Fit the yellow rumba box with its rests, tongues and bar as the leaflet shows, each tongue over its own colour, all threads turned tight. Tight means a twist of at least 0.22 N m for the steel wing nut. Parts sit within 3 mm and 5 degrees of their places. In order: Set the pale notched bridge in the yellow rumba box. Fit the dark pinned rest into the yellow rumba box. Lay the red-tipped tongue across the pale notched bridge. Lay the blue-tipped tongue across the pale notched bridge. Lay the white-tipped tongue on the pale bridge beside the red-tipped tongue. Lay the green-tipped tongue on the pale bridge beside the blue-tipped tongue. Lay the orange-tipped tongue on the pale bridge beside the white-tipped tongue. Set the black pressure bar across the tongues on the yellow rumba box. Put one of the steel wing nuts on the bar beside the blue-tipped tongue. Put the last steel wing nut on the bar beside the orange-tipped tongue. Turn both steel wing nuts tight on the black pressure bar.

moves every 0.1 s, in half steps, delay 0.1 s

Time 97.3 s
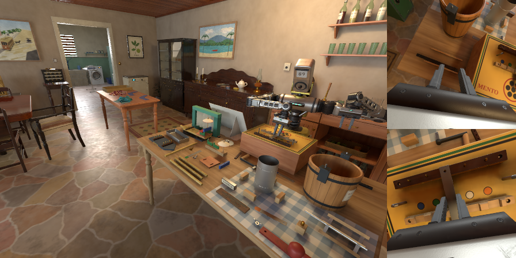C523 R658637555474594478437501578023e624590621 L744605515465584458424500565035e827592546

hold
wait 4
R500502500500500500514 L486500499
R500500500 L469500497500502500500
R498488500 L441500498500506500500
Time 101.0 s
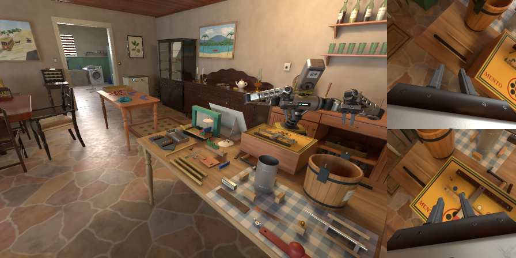C523 R681604550505584446400500492037e619583606 L772604538482584449406500533035e845594578

B493500566
B493500560
B494500551
R498500500 L498500498 B495500541
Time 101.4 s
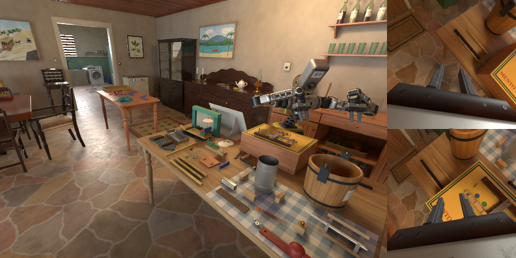C523 R702604543515584448404500473037e629583588 L793604549492584446401500515035e857594602

B497500531
R498500500 B498500520
R498500500 B499500509
L498500498
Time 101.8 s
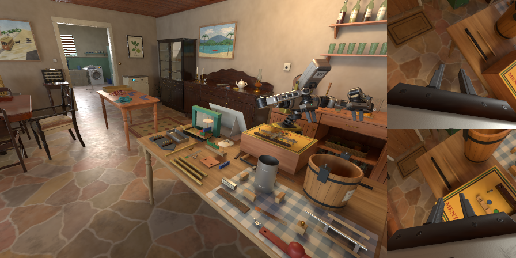C523 R711604542519584449406500465037e633583582 L801605555497584446400500506035e860594611

R498500500
hold
hold
R490504492500498500509
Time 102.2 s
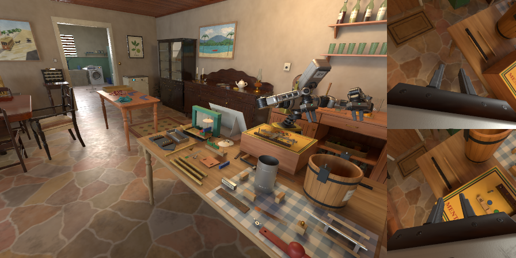C523 R710604542519584449406500465037e633583582 L800605555497584446400500506035e859594610

R478510482
R459516467500494500500
R442522451500492500500
R431528443500490500500
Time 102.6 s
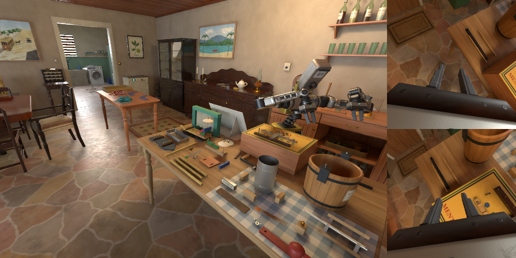C523 R704607537521584450408500462046e627587587 L800605555497584446400500506035e859594610

R428530440500490500500
R426530438500490500500
R426530438498488500500
R426530440498488500500
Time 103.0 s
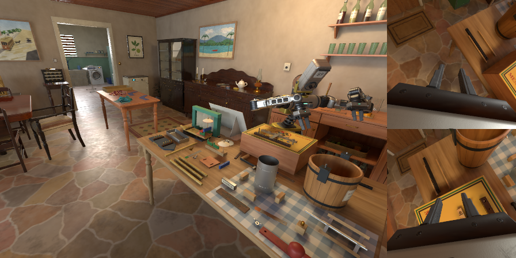C523 R688614523525584452411501455046e622591595 L800605555497584446400500506035e860594610

R426530438500490500500
R428530438500490500500
R428530438498488500500
R428532440498488500500
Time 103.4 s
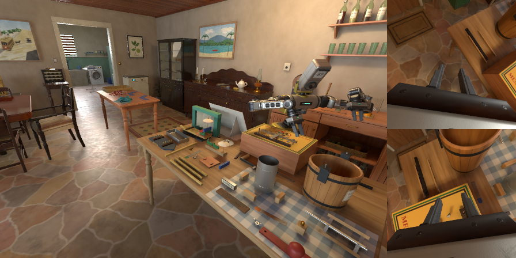C523 R672620510529584454415501447046e622594596 L800605555497584446400500506035e860594610

R431536441498490500500
R433548445500492502500e514506477
R440560450500492502500
R452572460498492500500
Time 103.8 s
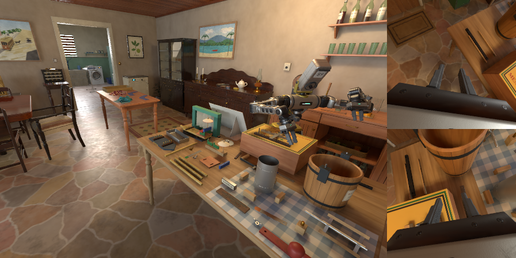C523 R657630498532584457419501441046e625596590 L800605555497584446400500506035e859594610

R464586470498494500500
R476590480
R488584490
R495562497
